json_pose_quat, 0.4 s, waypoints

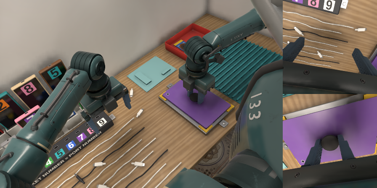R 378 -134 36, 0 1 -100, -100 0 0, 36. L 458 144 128, 0 0 -100, 0 -100 0, 110. Base. Camera 64 247 655, 57 -32 -76, -63 -76 -16
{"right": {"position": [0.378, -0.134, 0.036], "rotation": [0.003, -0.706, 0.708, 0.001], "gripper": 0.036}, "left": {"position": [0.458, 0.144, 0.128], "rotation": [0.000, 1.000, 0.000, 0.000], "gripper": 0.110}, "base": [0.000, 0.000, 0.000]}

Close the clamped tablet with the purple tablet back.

{"right": {"position": [0.378, -0.134, 0.020], "rotation": [0.003, -0.704, 0.710, 0.001], "gripper": 0.000}, "left": {"position": [0.459, 0.144, 0.128]}}
